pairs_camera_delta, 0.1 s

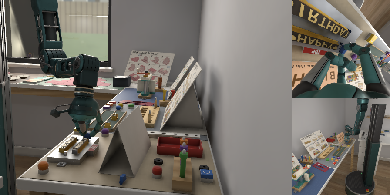R -204 127 989, -4 82 58, 9 -57 81, 26, tips 0 30 107, 15 9 153, -15 9 152. Base. Camera 372, 4 -98 -20

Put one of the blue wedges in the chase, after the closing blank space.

position x=+0 y=+1 z=-1 rotation rx=+0.2 ry=+0.5 rz=+0.2 grip=-15 thumb thumb_x=+0 thumb_y=+0 thumb_z=-1 index index_x=-11 index_y=-6 index_z=-5 middle middle_x=+10 middle_y=-6 middle_z=-5 | base forward=+0 left=+0 turn_left=+0.0
